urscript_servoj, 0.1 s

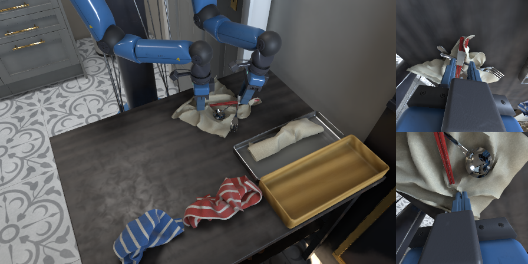R joints -42 14 87 0 -101 -26, 410 79 23, 0 0 -100, 92 -38 0, 2. L joints 8 9 97 12 -113 60, 464 225 48, -10 -22 -97, 90 -44 0, 30. Torso joints 650. Base. Camera 1104 -284 790, -58 30 -76, 46 89 -1
servoj([-0.7302, 0.2458, 1.5197, -0.0009, -1.7680, -0.4490]) # right
rq_move(250) # right
servoj([0.1406, 0.1627, 1.6897, 0.2181, -1.9794, 1.0521]) # left
rq_move(174) # left
set_torso([0.650])
set_base([0.000, 0.000, 0.0000])

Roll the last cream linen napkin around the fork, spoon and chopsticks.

rq_move(244) # right
servoj([0.1409, 0.1598, 1.6782, 0.2168, -1.9654, 1.0484]) # left
